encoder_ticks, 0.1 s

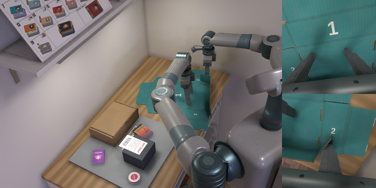R joints 92 39 -100 67 99 -84 -18, 720 -348 31, -6 5 -100, 71 -70 -7, 0. L joints 84 -11 -87 48 91 -88 103, 659 -169 17, -12 -10 -99, 70 -71 -1, 91. Torso joints 631. Base. Camera -318 650 1161, 67 -35 -66, -53 -84 -9
3095,2492,905,2812,3173,1094,1838,0,3001,1927,1061,2591,3087,1052,3218,91,631,0,0,2048

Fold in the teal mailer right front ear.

3091,2486,905,2874,3183,1107,1903,0,2994,1901,1052,2539,3104,1036,3182,92,627,0,0,2048
